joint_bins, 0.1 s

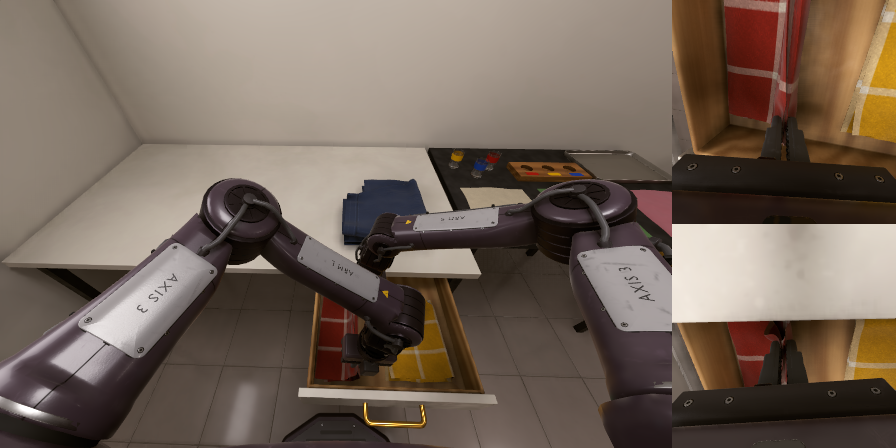R joints 89 22 -122 88 -47 4 -22, 478 -56 749, 0 19 -98, -2 -98 -19, 6. L joints 89 -15 -123 92 -68 1 16, 303 -51 749, 0 20 -98, -2 -98 -20, 5. Torso joints 696. Base. Head 0 46. Camera 137 -1 1408, 69 0 -72, 0 -100 0

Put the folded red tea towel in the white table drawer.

126 128 126 126 129 128 126 13 123 128 128 124 127 125 126 12 129 128 128 128 128 128
